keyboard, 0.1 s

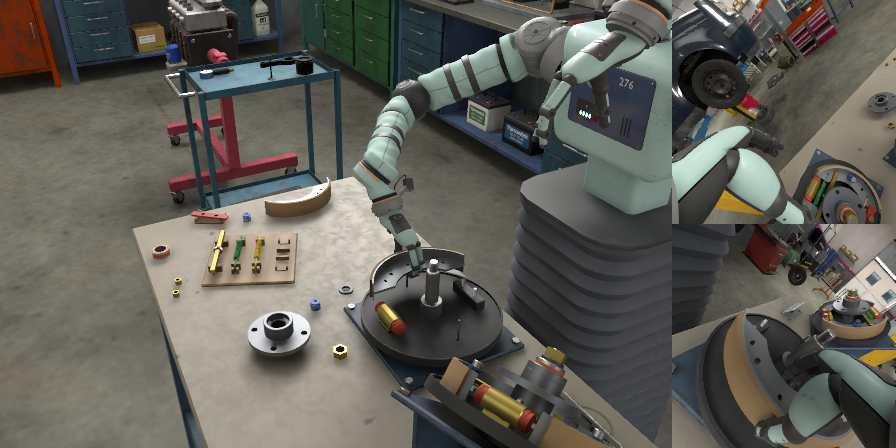R 123 717 1029, 3 100 5, 44 3 -90, 43, tips 13 10 105, 20 67 105, 5 66 105. L 277 287 691, 0 100 0, 91 0 41, 81, tips 13 10 103, 18 -89 104, 3 -90 105. Base. Camera 814, -2 51 86, 100 3 0

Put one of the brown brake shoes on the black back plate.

R> f3 x15
